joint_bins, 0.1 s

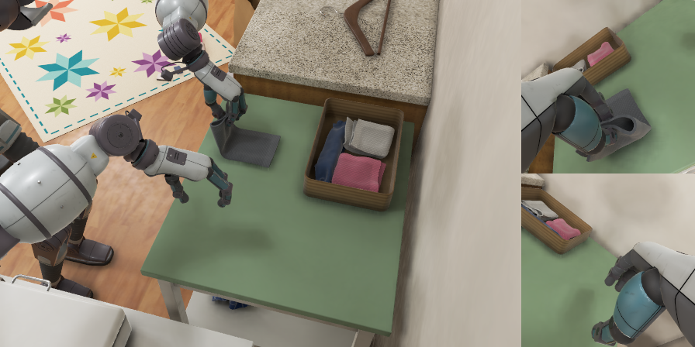R joints 99 61 -71 126 43 -70 60, 707 -197 177, 17 3 -98, 98 13 17, 70, tips 21 13 153, 30 103 155, 5 103 155. L joints 105 53 -85 127 43 -78 75, 663 132 105, 1 0 -100, -100 4 -1, 1, tips 22 -46 153, 31 -68 154, 6 -68 153. Torso joints 409. Camera 1004 -855 1079, -16 63 -76, 97 23 -1

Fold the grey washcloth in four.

128 128 128 128 128 128 128 150 128 128 128 128 128 128 128 128 128 130 125 128 121 136 128 123 0 128 128 128 128 128 128 128 128 128 128
